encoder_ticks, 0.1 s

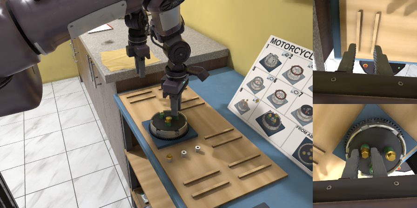R joints 106 2 -130 82 -53 21 -141, 507 -7 89, 0 0 -100, -73 -68 0, 20. L joints 109 46 -124 102 -67 8 -36, 480 242 121, 0 0 -100, 0 -100 0, 30. Torso joints 771. Base. Camera 178 -635 580, 32 77 -55, 91 -40 -4
3255,2066,573,2979,1446,2286,442,20,3284,2568,637,3210,1284,2144,1639,30,771,0,0,2048

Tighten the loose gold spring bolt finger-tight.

3255,2066,573,2979,1446,2286,442,0,3284,2568,637,3210,1284,2144,1639,30,771,0,0,2048
